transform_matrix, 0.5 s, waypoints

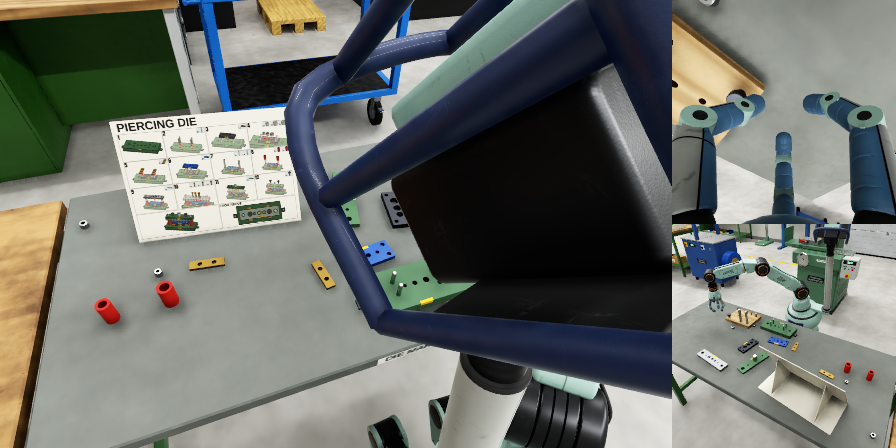R 447 -434 116, 0 0 -100, 20 -98 0, 43, tips 0 -29 146, 25 15 146, -26 14 146. Base. Camera -94 377 759, 64 -25 -73, -33 -94 3
matrix: 0.979 0.202 0.004 0.447 0.202 -0.979 0.003 -0.434 0.005 -0.002 -1.000 0.116; gripper: 0.043; thumb: 0.000 -0.029 0.146; index: 0.025 0.015 0.146; middle: -0.026 0.014 0.146
base: 0.000 0.000 0.000

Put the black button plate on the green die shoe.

matrix: 0.981 0.193 0.010 0.448 0.193 -0.981 -0.002 -0.436 0.010 0.004 -1.000 0.102; gripper: 0.042; index: 0.026 0.015 0.146; middle: -0.025 0.014 0.146
